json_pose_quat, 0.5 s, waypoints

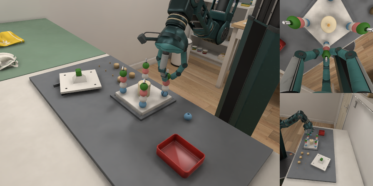R 328 261 121, 0 0 -100, -48 -88 0, 19, tips 0 -18 151, 15 9 151, -15 9 151. Base. Camera 425 835 429, -1 -83 -56, -100 -2 5
{"arm": {"position": [0.328, 0.261, 0.121], "rotation": [0.002, -0.969, 0.245, 0.001], "gripper": 0.019, "thumb": [0.000, -0.018, 0.151], "index": [0.015, 0.009, 0.151], "middle": [-0.015, 0.009, 0.151]}, "base": [0.000, 0.000, 0.000]}

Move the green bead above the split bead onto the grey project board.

{"arm": {"position": [0.332, 0.258, 0.172], "gripper": 0.004, "thumb": [0.000, -0.003, 0.144], "index": [-0.004, -0.002, 0.140], "middle": [0.005, -0.002, 0.140]}}
